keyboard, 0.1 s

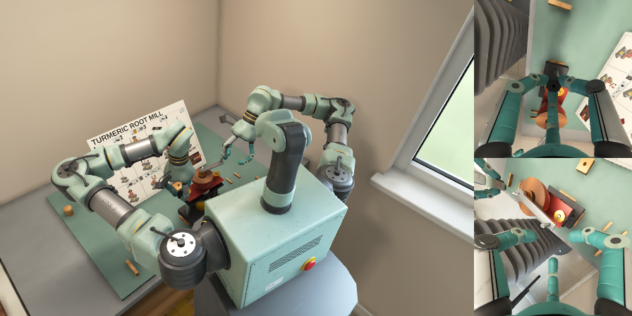R 26 755 841, -39 84 -38, 59 55 59, 55, tips 0 -36 137, 30 18 137, -31 18 137. L -133 782 689, -1 100 0, -100 -1 1, 18, tips 0 18 146, 15 -8 146, -14 -8 146. Base. Camera 986, 4 67 75, 100 -6 0

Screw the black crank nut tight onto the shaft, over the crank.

R> d2 f8 w1 L> d11 r13 w16 q7 x15
